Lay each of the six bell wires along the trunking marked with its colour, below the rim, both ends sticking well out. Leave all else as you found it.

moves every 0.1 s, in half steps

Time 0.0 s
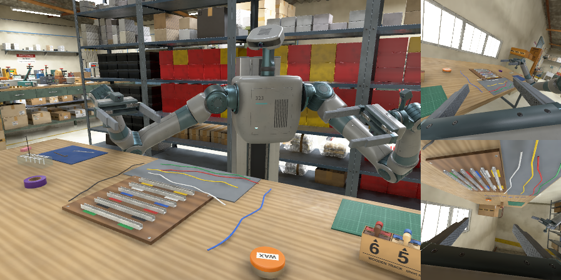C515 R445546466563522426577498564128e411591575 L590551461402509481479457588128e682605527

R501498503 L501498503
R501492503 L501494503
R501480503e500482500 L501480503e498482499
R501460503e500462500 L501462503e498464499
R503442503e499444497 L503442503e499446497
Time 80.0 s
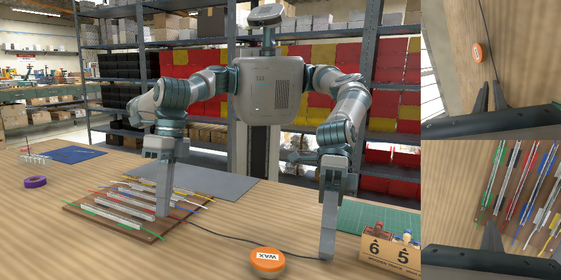C515 R470585399490597477538525589000e446539492 L547588364469565430526576559013e609526485

R498498505504506511500 L506490511
R492500507508514521500 L509486519
R489500510514520528500 L511480525
R488500512516522532500 L514476528
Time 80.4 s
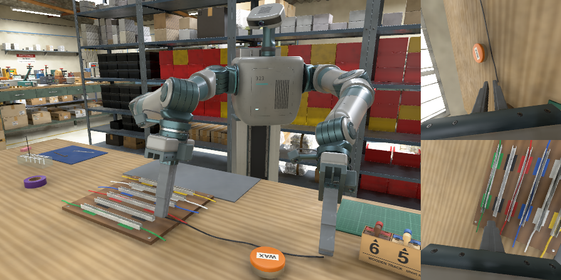C515 R469586399480596481541526587000e449538489 L548586366470564429525577559013e612522485

R485496513516522532500 L513476530
R485498513517520530500 L512478527
R491496511512514523500 L508484521
R497496507
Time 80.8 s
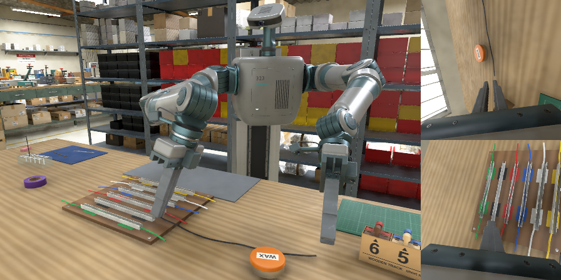C515 R466586401464593493547525585000e459535483 L550583369470564429525577559013e618515484

hold
hold
hold
R503496503500500500500
hold
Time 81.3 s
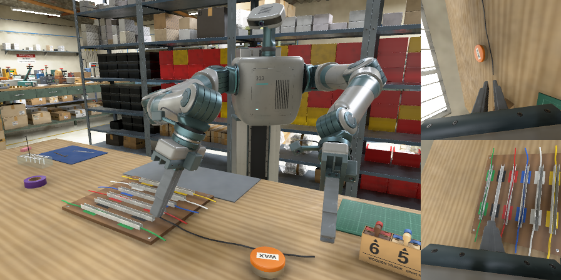C515 R466586401460592495547525585000e460535483 L550583370470564430525577559013e618514484

hold
L503498508
R503496503
hold
hold
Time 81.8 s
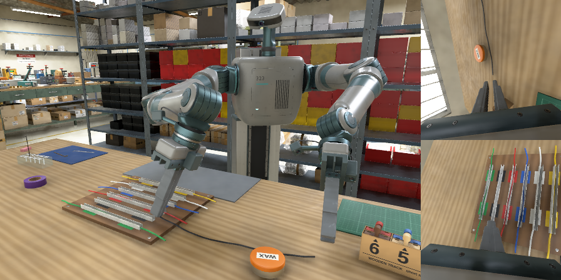C515 R466586401460592495547525585000e460535483 L550583370470564430526577559013e619514484

L502496505
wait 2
R500498504500506500500
R495496506500510500500
R483496514500510500500e496488498
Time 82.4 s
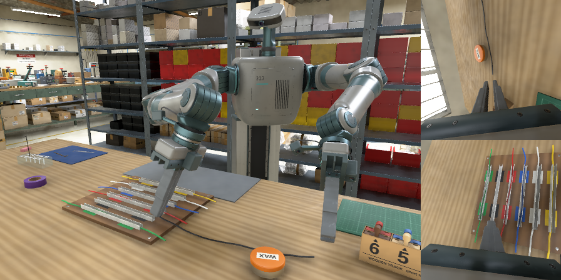C515 R466586402460592497550525583000e460535483 L550583370470564430525577559013e619514484

R469496521e475488511
R455496530500504500500
R448498538
R439498542500500500500
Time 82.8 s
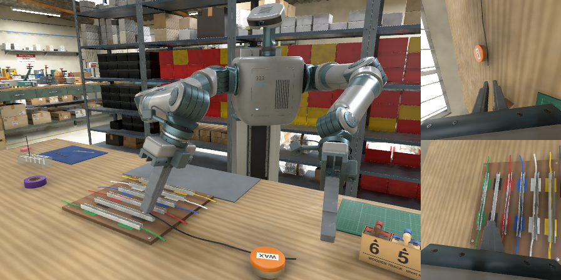C515 R458586406460592497552525582000e454533486 L550583370470564430525577559013e619514484

R433498546
R426498552499496497500
R418498555499496497500
R411498560499494497500
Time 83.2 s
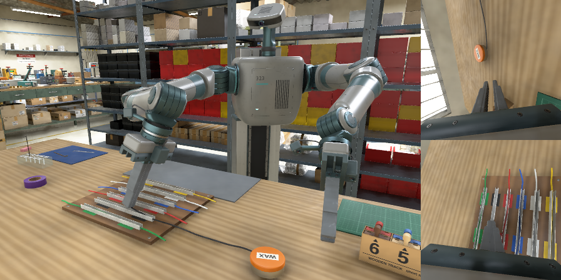C515 R445586414461592496550525583000e441534494 L550583370470564430525577559013e619514484

R406498562499494497500
R405496564497494497500
R402498565498494495500
R405498564498494495500
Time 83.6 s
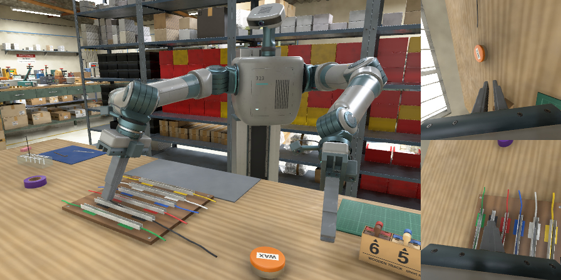C515 R429586425463593493548525584000e427534507 L550583370470564430525577559013e619514484

R406498562496494494500
R414502558493496490500
R423506553490498484500
R432508548488498479500
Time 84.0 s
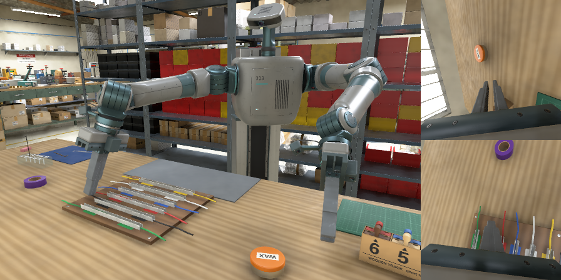C515 R415587434469595488547526584000e415532522 L550583370470564430525577559013e619514484

R440510541486500478500
R455510530490500482500
R474510519494500489500
R490508508
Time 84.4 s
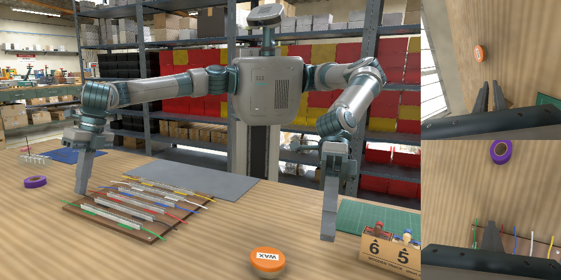C515 R407589438479596483550525583000e409530534 L550583370470564430525577559013e619514484

hold
hold
hold
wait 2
R501496503499500502513
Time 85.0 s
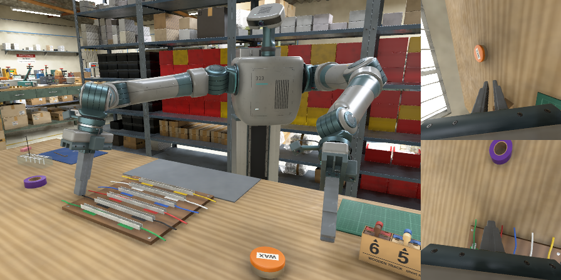C515 R407590439479596483550525583000e408530535 L550583370470564430525577559013e619514484

hold
hold
hold
R506482505498500499500 L503494508
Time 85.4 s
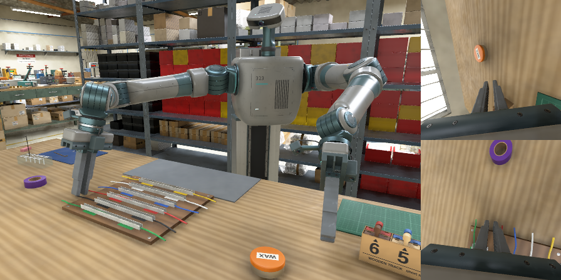C515 R407590439479596483549526583013e408530535 L550583370470564430525577559013e619514484

R514456513495500496500 L502488514
R523432522486500492500 L501472531
R529418533475500487500 L501452555
R535416540466500482537 L503432576500500500537e543406513
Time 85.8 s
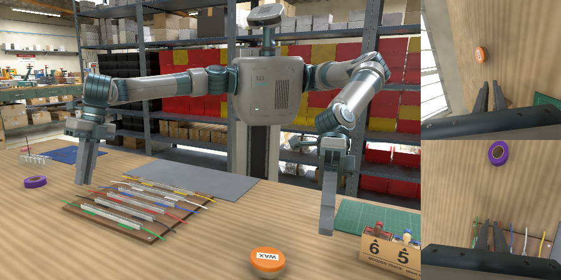C515 R410581441482596477550529581013e406527540 L550580374470564430525577559013e622508485

R537416545462502478500 L505422590e546394519
R540416547461502475500 L503418594e545400523
R541416545459504475500 L503420594
R535430538466502478500 L502434578
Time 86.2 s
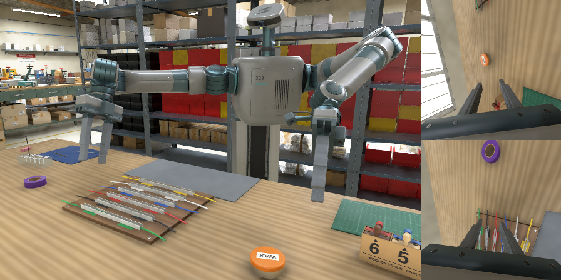C515 R416568448493590456556540573050e400518560 L550566388470564429525577559050e631491488

R524456524478502486500 L502458549
L503482523
hold
hold
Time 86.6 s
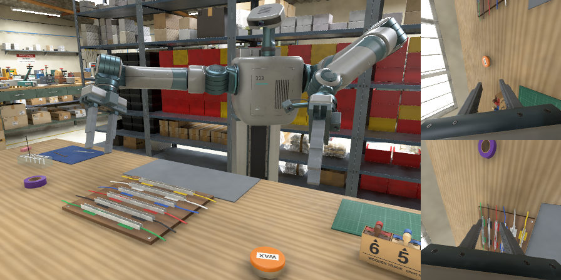C515 R419563451498585448559543568050e399514568 L550562394470564430525577559050e634486490

hold
hold
R503494503
hold
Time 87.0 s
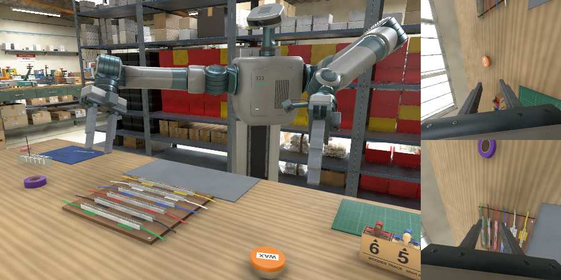C515 R418563451498585448559543568050e399514569 L550561394470564430525577559050e634485490

hold
hold
hold
hold
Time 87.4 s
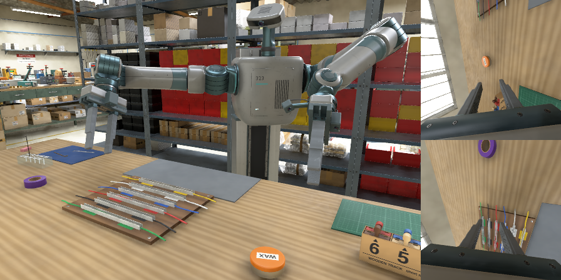C515 R419562451498585448559543568050e399514569 L550562394470564430525577559050e634485490

hold
hold
hold
hold
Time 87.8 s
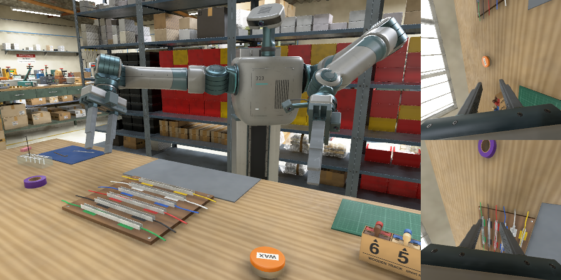C515 R419562451498585448559543568050e399514569 L550562394470564430525577559050e634485490

done
